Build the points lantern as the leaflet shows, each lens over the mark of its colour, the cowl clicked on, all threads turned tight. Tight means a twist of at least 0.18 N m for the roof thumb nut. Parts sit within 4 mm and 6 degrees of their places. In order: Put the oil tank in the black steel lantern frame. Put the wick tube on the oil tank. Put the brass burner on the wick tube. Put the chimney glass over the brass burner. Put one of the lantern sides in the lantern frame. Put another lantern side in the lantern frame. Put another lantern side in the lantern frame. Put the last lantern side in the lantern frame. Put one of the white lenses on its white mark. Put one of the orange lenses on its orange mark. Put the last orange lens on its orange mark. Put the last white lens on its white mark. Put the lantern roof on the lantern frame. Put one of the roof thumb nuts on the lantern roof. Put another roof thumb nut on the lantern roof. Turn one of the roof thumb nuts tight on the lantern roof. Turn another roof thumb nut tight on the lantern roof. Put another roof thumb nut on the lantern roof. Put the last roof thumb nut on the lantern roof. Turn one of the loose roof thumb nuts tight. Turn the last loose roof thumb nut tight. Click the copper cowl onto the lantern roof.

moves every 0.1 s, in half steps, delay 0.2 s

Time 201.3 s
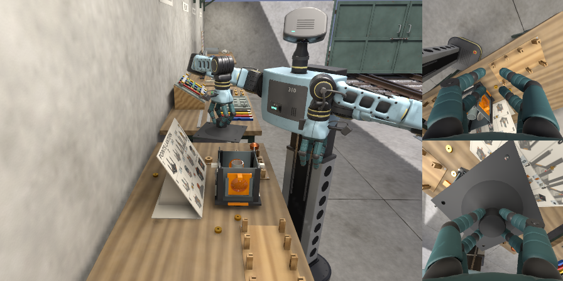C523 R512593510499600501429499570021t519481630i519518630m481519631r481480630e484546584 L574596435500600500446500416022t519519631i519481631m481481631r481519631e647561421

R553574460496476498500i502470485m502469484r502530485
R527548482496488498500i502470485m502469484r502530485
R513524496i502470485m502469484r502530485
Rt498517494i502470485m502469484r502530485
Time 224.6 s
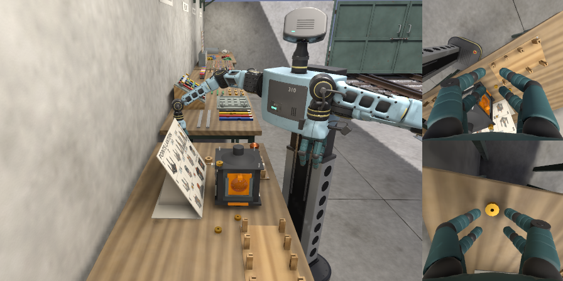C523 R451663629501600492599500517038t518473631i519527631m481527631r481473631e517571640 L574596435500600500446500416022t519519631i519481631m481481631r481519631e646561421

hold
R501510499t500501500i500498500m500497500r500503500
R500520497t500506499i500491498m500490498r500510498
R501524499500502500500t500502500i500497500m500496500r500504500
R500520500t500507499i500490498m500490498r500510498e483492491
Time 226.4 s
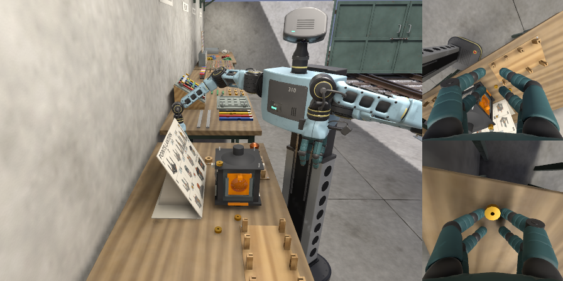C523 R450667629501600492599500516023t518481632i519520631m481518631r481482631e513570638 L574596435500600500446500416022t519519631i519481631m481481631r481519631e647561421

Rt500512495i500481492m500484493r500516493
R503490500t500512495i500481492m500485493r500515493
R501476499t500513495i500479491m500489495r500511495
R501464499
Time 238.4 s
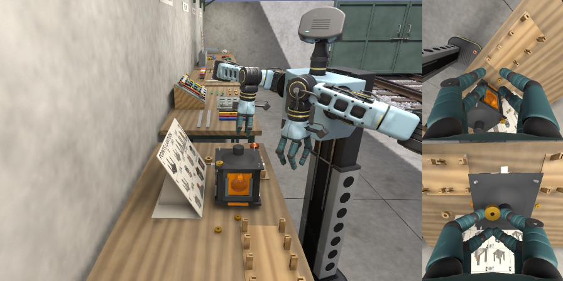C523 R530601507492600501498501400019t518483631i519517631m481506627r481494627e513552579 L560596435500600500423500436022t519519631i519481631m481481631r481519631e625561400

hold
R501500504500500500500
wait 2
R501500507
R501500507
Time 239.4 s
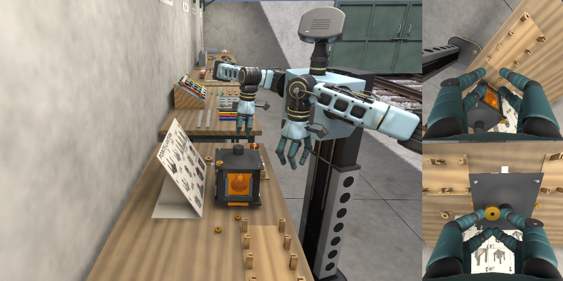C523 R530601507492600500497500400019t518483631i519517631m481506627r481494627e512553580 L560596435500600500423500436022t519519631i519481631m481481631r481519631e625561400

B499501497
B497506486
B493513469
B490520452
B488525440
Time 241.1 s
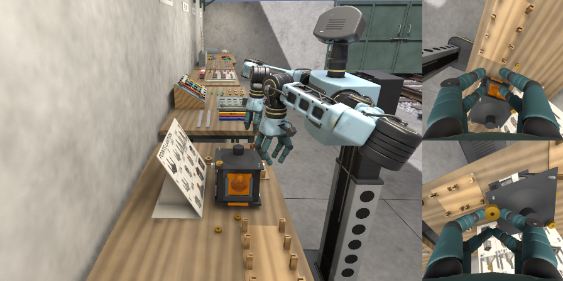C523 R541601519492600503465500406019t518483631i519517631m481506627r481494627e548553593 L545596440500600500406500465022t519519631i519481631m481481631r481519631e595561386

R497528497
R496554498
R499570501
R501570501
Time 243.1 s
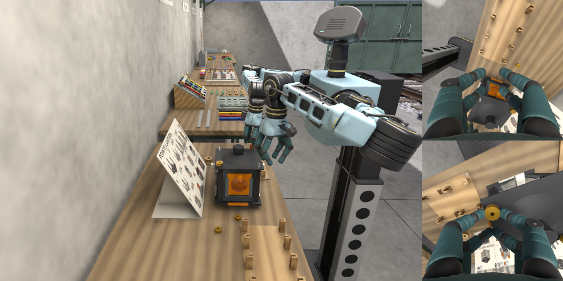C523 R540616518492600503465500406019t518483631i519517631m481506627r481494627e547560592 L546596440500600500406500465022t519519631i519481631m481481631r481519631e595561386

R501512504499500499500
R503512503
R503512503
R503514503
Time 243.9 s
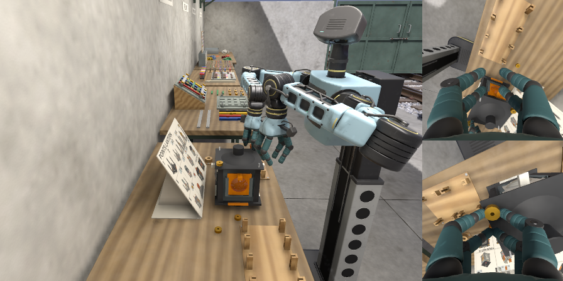C523 R540619518493600503465500406019t518482631i519517631m481506627r481494627e547561593 L546596440500600500406500465022t519519631i519481631m481481631r481519631e596561386

hold
hold
R501490501
R503482503500502500500
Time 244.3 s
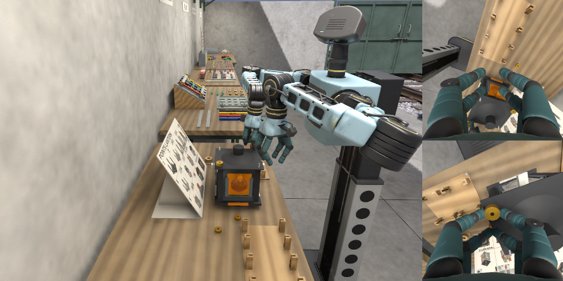C523 R540618518493600503465500406019t518482631i519517631m481506627r481494627e547561593 L546596440500600500406500465022t519519631i519481631m481481631r481519631e596561386

R503482503
R503488503
hold
hold
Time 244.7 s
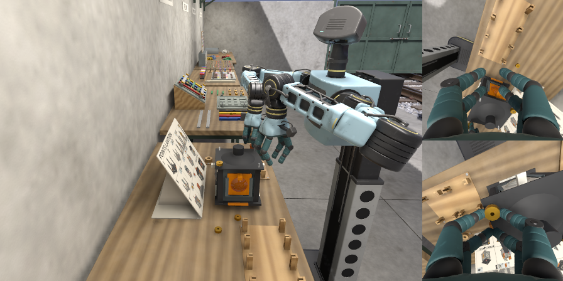C523 R540616518493600503464500407019t518482631i519517631m481506627r481494627e547560593 L546596440500600500406500465022t519519631i519481631m481481631r481519631e596561386

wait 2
R503502503
R503506503503500500500
R503510503i499480491
R501512501i499480491
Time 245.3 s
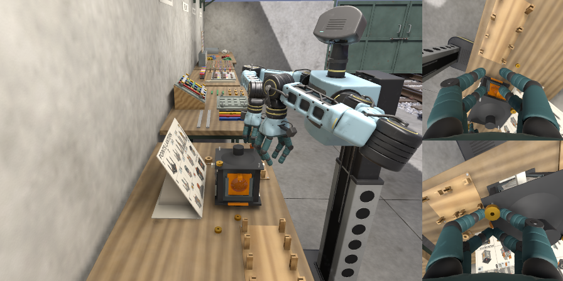C523 R540616518493600503464500407019t518482631i519517631m481506627r481494627e547560593 L546596440500600500406500465022t519519631i519481631m481481631r481519631e595561386

R501512501t501513495i499480491
R501512501i499480491
R503512503i499480491
R503514503i499480491
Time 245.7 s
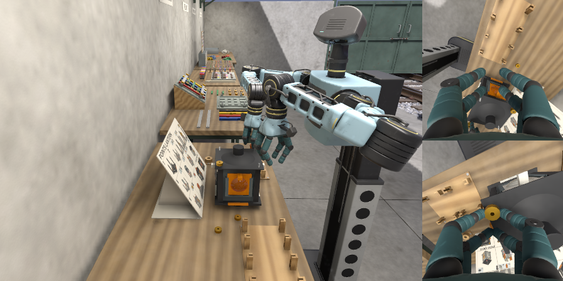C523 R540618518493600504464501407019t518482631i519517631m481506627r481494627e547561593 L546596440500600500406500465022t519519631i519481631m481481631r481519631e595561386

R503514503t500513496i499480491
R503514503
hold
R501498501
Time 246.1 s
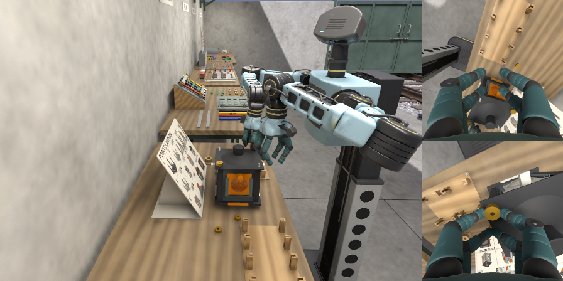C523 R540620518493600504464501407019t519483631i519517631m481506627r481494627e547562593 L546596440500600500406500465022t519519631i519481631m481481631r481519631e595561386

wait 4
R503500503
Lt500501500i500499500r500501500
L501498504500492500500t500508500i500492500m500492500r500508500
L497498508500480500500
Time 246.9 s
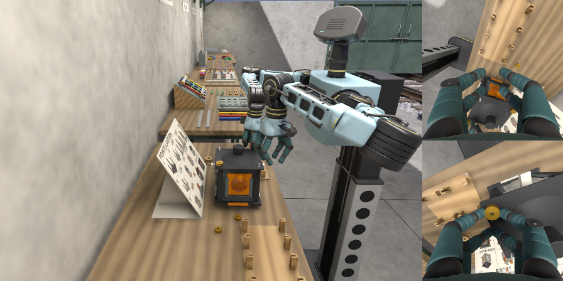C523 R540621518493600504464501407019t519482631i519517630m481506627r481494627e547562592 L546596440500600500406500465022t519519631i519481631m481481631r481519631e595561386

L491498517500456500500
L483500525501428501500
L475500532501402501500
L471498539500382503500
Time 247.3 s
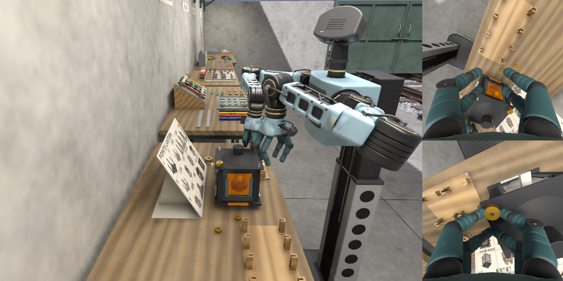C523 R540621518493600504464501407019t519482631i519517630m481506627r481494627e547562593 L545596441500600500410500455036t519526631i519474631m481474631r481526631e594561386

L468498542500372503500
L468498545500366503500e447484520
L467498546500366503500e447480523
L468498545500366503500e447476529
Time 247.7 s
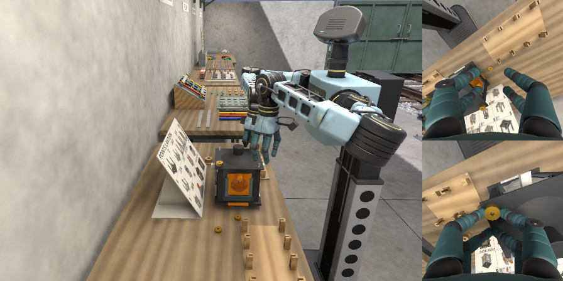C523 R540621518493600504464501407019t519482631i519517630m481506627r481494627e547562593 L540596446499600500452500412037t519527631i519473631m481473631r481527631e587559388

L468498545500364503500
L467498543498364504500
L467498543498364504500
L465500545498366504500
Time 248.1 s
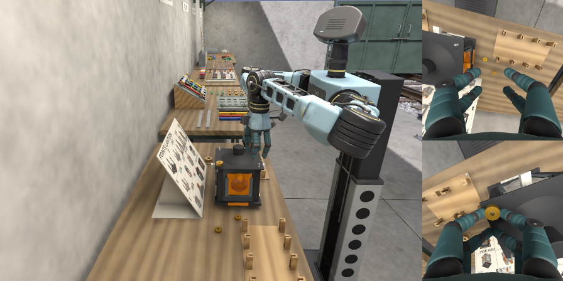C523 R540621518493600504464501407019t519483631i519517630m481506627r481494627e547562593 L534596453498600499527499404038t519527631i519473631m481473631r481527631e578556393

L465500545497366503500e450478540
L467500546497364503500
L468498545497364503500
L468498545497364503500
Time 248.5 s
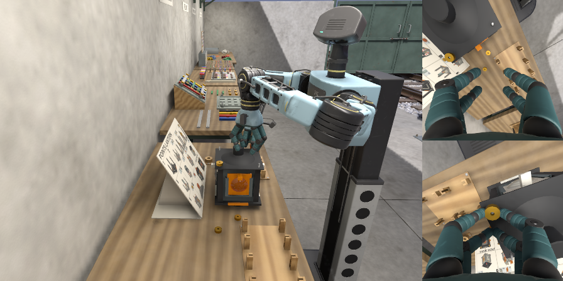C523 R540621518493600504464501407019t519483631i519517630m481506627r481494627e547562593 L528596460499600496587499450038t519527631i519473631m481473631r481527631e569553399

L467498543497366503500e459484544
Rt499513495i501480492 L467498543497366500500e461480549
Ri501480492 L467500543497366500500e465480547
Ri501480492 L467502543497364500500
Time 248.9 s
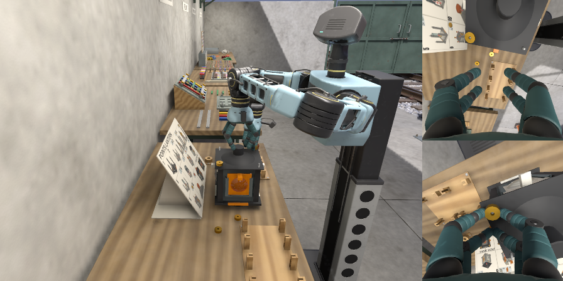C523 R540621518493600504464501407019t519483631i519517630m481506627r481494627e547562593 L522596467502600495597499525038t519527631i519473631m481473631r481527631e562550406

Ri501480491 L467520543497366500500
Ri501479491 L465542542499368499500
Ri502479491 L470570538500380500500
Ri502479491 L475590532500398500500e478528521
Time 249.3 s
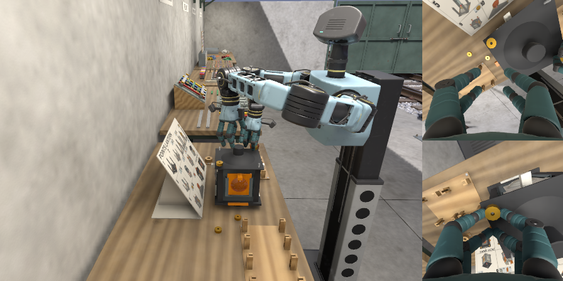C523 R540621518493600504464501407019t518483631i519518631m481506627r481494627e547562593 L516597474507600496552500586038t519527631i519473631m481473631r481527631e556548414

Ri502479491 L485590522500428500500e484524515
Ri502479491 L493572513500456500500e488520511
Ri502479491 L498546507
Ri502479491 L500522503500492503500
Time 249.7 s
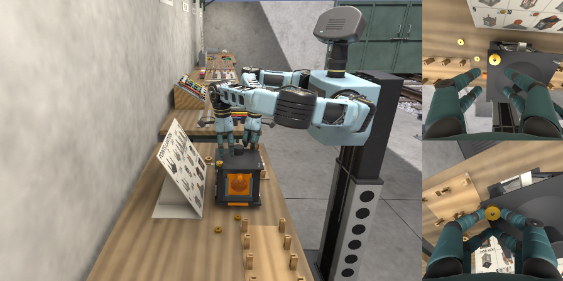C523 R540621518493600504464501407019t518483631i519518631m481506627r481494627e547562593 L512610480509600501493500600038t519527631i519473631m481473631r481527631e552551418

Ri502479491
Ri502479491
Ri502479491
Ri502479491
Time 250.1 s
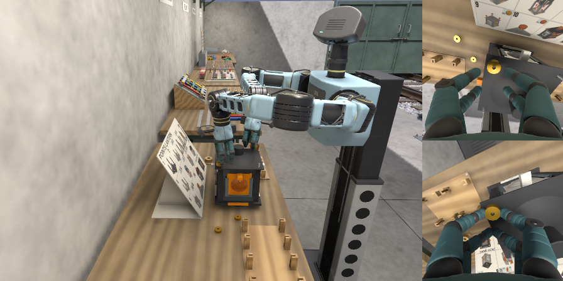C523 R540621518493600504464501407019t518483631i519518631m481506627r481494627e547562593 L511616481508600501483500599038t519527631i519473631m481473631r481527631e551553419

Ri502479491 L503502503t500498500i500501500m500501500r500499500
Ri502479491 L503512503t500493498i500508498m500509498r500492498
Ri502479491 L503522506t500498500i500501500m500501500r500499500
Ri502479491 L503526506t500493498i500510498m500511498r500490498
Ri502479491 L501522504t500502501i500499501m500498501r500501501
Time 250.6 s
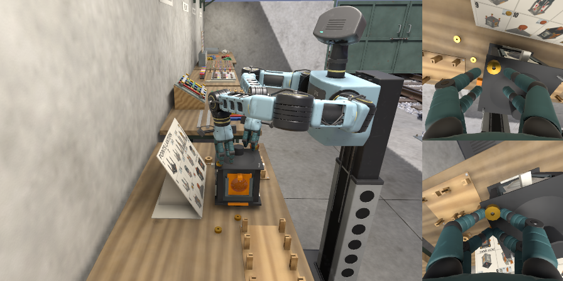C523 R540621518493600504464501407019t518483631i519518631m481506627r481494627e547562593 L511616481508600501484500599034t519524631i519474631m481475631r481525631e551553419

Ri502479491 Lr500502501
Ri502479491 Lt500504501
Ri502479491
Ri502479491 Lm500499500
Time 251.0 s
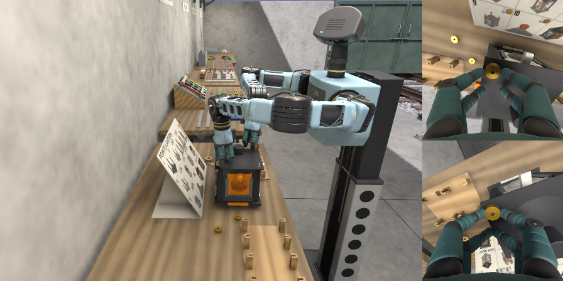C523 R540621518493600504464501407019t518483631i519518631m481506627r481494627e547562593 L511620481508600501484500599029t519523631i519478631m481478631r481522631e551555419

Ri502479491
Ri502479491 Lt500498500i500501500m500502500r500499500
Rt500513495i502478491m500491496r500509496 Lt500494500i500505500m500505500r500495500
R501500501500504500500t500514495i502478490m500491495r500510495 L503500500500504500500m500505500
R500500503500506500500i502478490 L503500500500506500500t500494500i500505500m500505500r500495500
R501500504500508500500i502478490r500509495 L503500500500510500500t500499500i500505500m500505500r500495500
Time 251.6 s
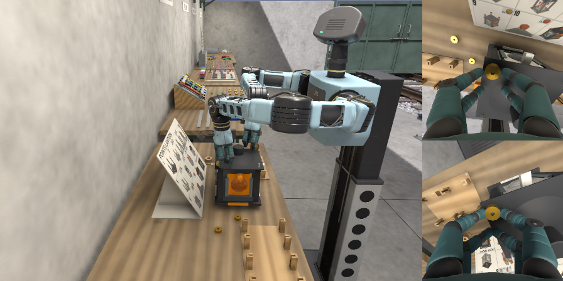C523 R540621518493600504464501407019t518483631i519518631m481506627r481494627e547562593 L511620481508600501484500599026t519521631i519478631m481478631r481522631e551555419

R501500504499510501500i502478491m500491496 L503498500500510500500t500498499i500502499m500502499r500499499
R503500503499510501500t500513495i502478491 L501498499500510500500t500493498i500510497m500509497r500491497
R503500506500532500500i502478491 L500500497500532500500t500487495i500518493m500516493r500484493
R507500510500566500500i502478491 L500500492500566500500t500484493i500523490m500520491r500480491
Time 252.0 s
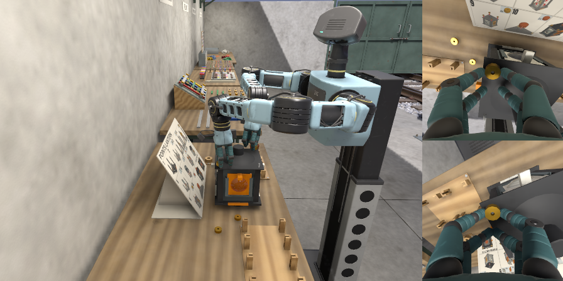C523 R540621519493600504460501409019t518483631i519518631m481506627r481494627e547562593 L511620481508600501489500599023t519519631i519480631m481483631r481518631e551555419

R511500514500604500500i502478491 L497498486500604500500t500485494m500514493r500486493e499502501
R515500516500628500500i502478491 L496498482500630500500t500489497i500517494m500504499r500496499e499502501
R518500513500642500500i502479491 L492498483500644500500t500488496i500519492m500505498r500495498e499502501
R521500510500648500500i502479491 L488498484500650500500t500486495i500521491m500507497r500492497e499504501
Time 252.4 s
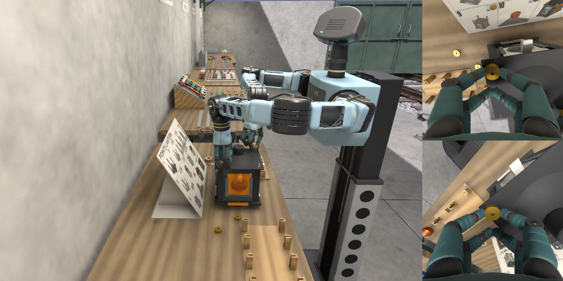C523 R541621520495600506428501431019t518483631i519518631m481506627r481494627e547562593 L511621479508600498528500596019t519517630i519482631m481494626r481506626e551556419

R523500506500650500500i502479491r500508496 L483498488500652500500t500485494i500524490m500510495r500490495e499504501
R524500502500650500500i502479491r500509496 L482498493500652500500e499504501
R523500498500650500500i502478490r500509495 L479498498500652500500e499504501
R521500493500650500500t500515494i502478490m500490495r500510495 L479498504500650500500e499506501
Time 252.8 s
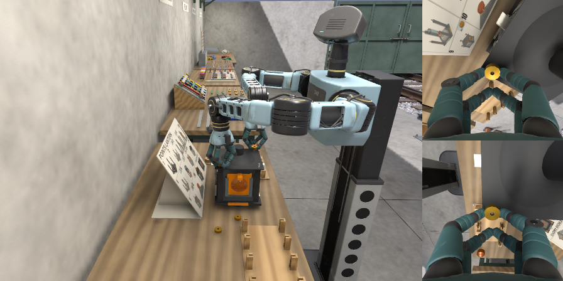C523 R544621521501600507400501507019t518482631i519517631m481506627r481494627e547563594 L508621476504600493591500542019t519517631i519482631m481494627r481506627e551556419

R519500488500650500500i502478491 L480498508500652500500e499504501
R516500485500650500500i502478490 L481500512500652500500e499506501
R512500483500650500500i502478490r500511494 L486500517500652500500e499504501
R507500482500650500500i502478490 L488498520500652500500e499506501
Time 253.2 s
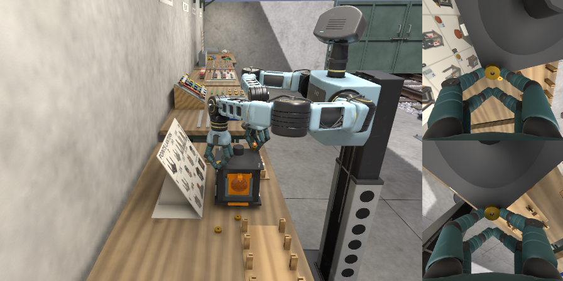C523 R548621520507600504440501580019t518482631i519517630m481506627r481494627e547563594 L504621476497600492591500459019t519517631i519482631m481494627r481506627e551557419

R503500480500650500500i502478490m500489494 L492498524500652500500e499506501
R498500480500650500500i502478490 L497498525500652500500e499506501
R493500481500652500500i502478490 L502500526501652499500e497508503
R488500484499652501500i502477490 L508500526501652499500e497508503
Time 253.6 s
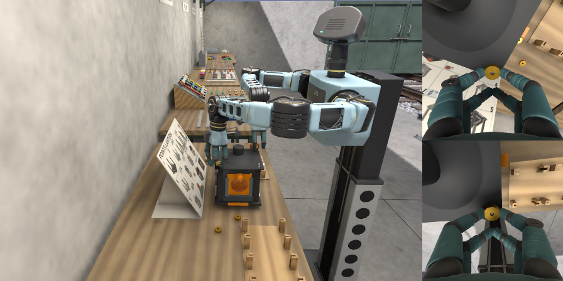C523 R549621516507600498521500598019t518482631i519517630m481506627r481494627e547563594 L502621479492600497527500404019t519517631i519482631m481494627r481506627e550558419

R485500487499650501500i502477490 L512500524500652500500
R483500491499650501500i502477489e500488497 L517498520500650500500
R480500497500650500500i502477489e500488500 L519498517500650500500
R479500501500650500500i502477489e500488500 L524500513500652500500
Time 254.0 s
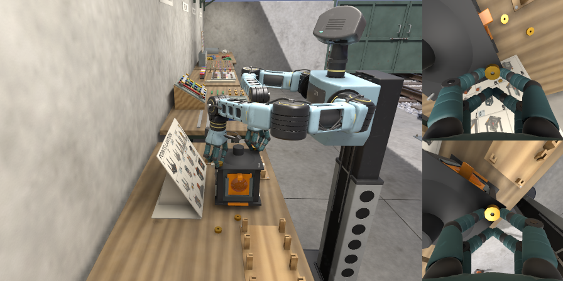C523 R546621513503600493588501548019t518482631i519517631m481506627r481494627e547562593 L502621483493600504444500417019t519517631i519482631m481494627r481506627e550559419

R480500505500650500500i502477489e500490500 L525498509500652500500
R481500510499650501500i502477489e500490494 L527498505500652500500
R483500514499650501500i502477489 L527500499500652500500
R486500517500648500500i502477489 L524500493500650500500
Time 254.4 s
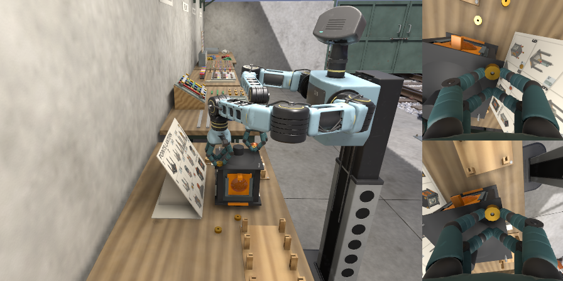C523 R543621512497600493593501464019t518483631i519517631m481506627r481494627e547560592 L506621485499600508401499489019t519517631i519482631m481494627r481506627e550560418

R490500515500620500500i502477489 L519498493500622500500
R494500511500574500500i502477489 L511498495500574500500
Ri502477489
Ri502477489 L503498500500510500500t500487495i500520491m500506497r500494497
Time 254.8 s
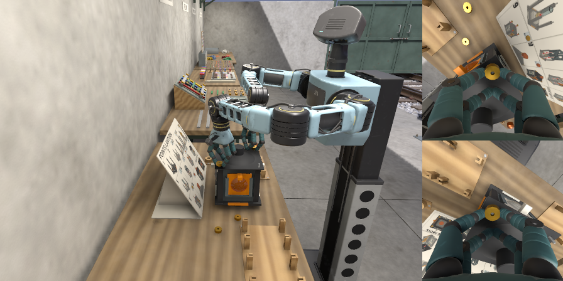C523 R540621515493600497541501409019t518483631i519517631m481506627r481494627e547559592 L509621484505600506422500563019t519517631i519482631m481494627r481506627e550562418

Ri502477489 Lt500492497i501514495m500500501r500500501
Ri502477490 Lt500494498i501511496m500498501r500502501
Ri502477490
Rt500510496i502483493m500493496r500508496 L501500501500498500500t500495499i500508497
R501500501499496501500t500503499i500495498m500498499r500502499 L501500501500496500500t500498500i500502500m500501500r500499500e498492504
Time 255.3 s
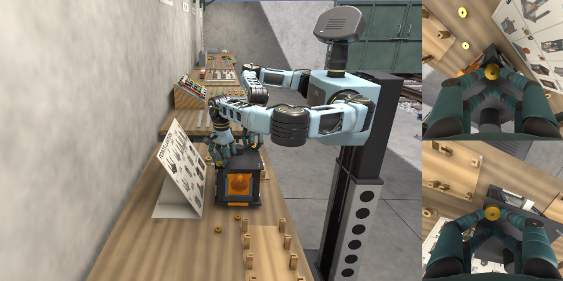C523 R540621515493600498534501406019t518483631i519517631m481506627r481494627e547559592 L510621484505600506428500569020t519518631i519482631m481493628r481508628e550562418

R503500503497494500500t500499500i500501500m500501500r500499500 L501500501500494500500t500501500i500499500m500499500r500501500
R503500503497492500500t500497500i500503500m500503500r500496500 L501500501500492500500t500503500i500497500m500497500r500503500
R503500500499480501500t500495500i500504500m500504500r500495500 L500498503500480500500t500504500i500496500m500495500r500505500
R507500493500440500500e500496503 L494498506500442500500m500496500r500504500
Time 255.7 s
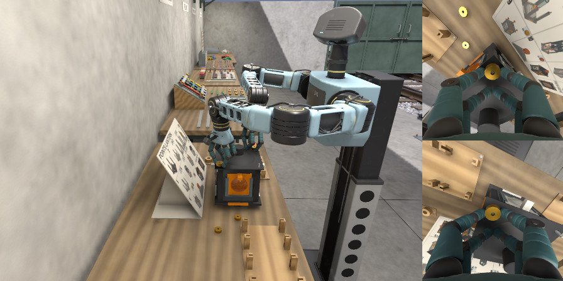C523 R540621515493600497536500407022t518482631i519520631m481507628r481493628e547559593 L509621484505600506426500567023t519519631i519480631m481492628r481508628e550562418

R513498488500398500500t500499500r500498500 L489496508500398500500t500501500i500499500m500493501r500507501
R517498486500366500500i500499500m500507502r500493502 L484498507500366500500m500492502r500508502
R521498488500352500500t500500501i500499500m500509502r500491502 L482498504500352500500m500492503r500508503
R523498492499348501500t500499500m500509503r500491503 L480498500500348500500t500501500m500494502r500506502e497492506
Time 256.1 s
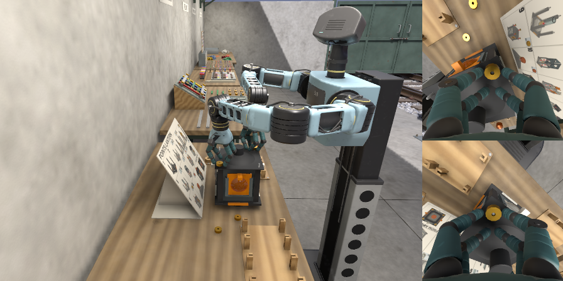C523 R541621514494600494567499426029t518478631i519523631m481511628r481489628e547559593 L508621485503600508407500537029t519522631i519477631m481486628r481514628e550561418

R524498496499348501500m500507502r500493502 L482498495500348500500m500496502e497490506
R524500502500348500500i500501500 L483498491500348500500m500497501r500503501e498488504
R524500508500348500500m500503501 L485498487499348501500e498490504
R521500510500346500500 L489498483499348501500e498492504
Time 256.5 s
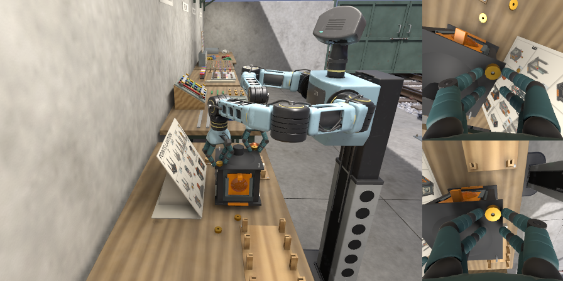C523 R544621512501600492600500503028t518477631i519522631m481520630r481480630e547561593 L504621485496600507412500453029t519523631i519477631m481479631r481521630e550560418

R520498515500346500500 L492500480500348500500e498492504
R517500517500348500500 L499500479500348500500e498492504
R514498520500348500500 L502498479500348500500e498492504
R508500523500348500500 L508498479500348500500e498494504
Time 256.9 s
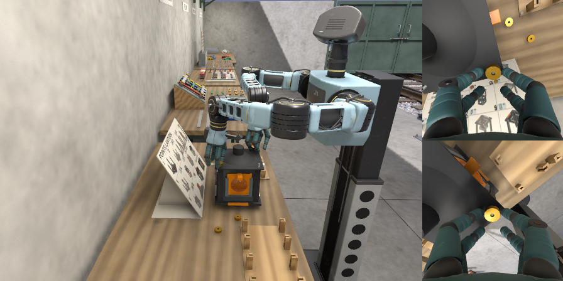C523 R548621514507600495562499579029t518477631i519523631m481522631r481478631e547562593 L502621482492600502479500402030t519523631i519477631m481478631r481522631e550558419

R502498523500348500500 L512498480500348500500e497496506
R497500523500348500500 L517498483500348500500e497496506
R492500521500348500500 L520498486499348501500e497496506
R490500518500346500500 L521500491499348501500e498494504
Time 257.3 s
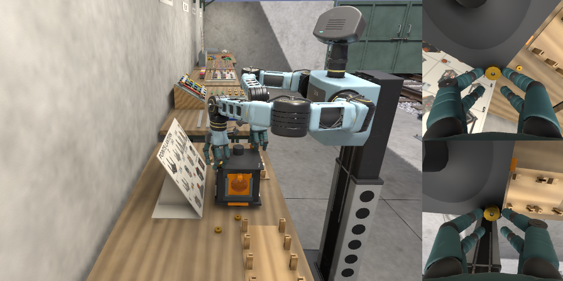C523 R549621518508600502480499598029t518477631i519523631m481522631r481478631e547563593 L503621478494600495561500421030t519523631i519477631m481478631r481522631e551557419

R486500517500346500500 L523500495500348500500
R483498511500348500500 L524498499500348500500
R480498508500348500500 L524498505500348500500
R480498502500348500500 L522498509500348500500e497496506
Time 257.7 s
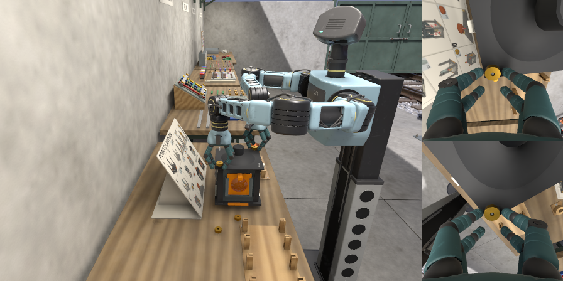C523 R546621521503600508412499547029t518477631i519523631m481522631r481478631e547563593 L506621476500600492600500496030t519523631i519477631m481478631r481522631e551556419

R480500497500348500500 L521500513500348500500
R482500493500348500500 L517498517500348500500
R483500488500346500500 L514500520500348500500
R488500484500346500500 L509500521500348500500e498494504
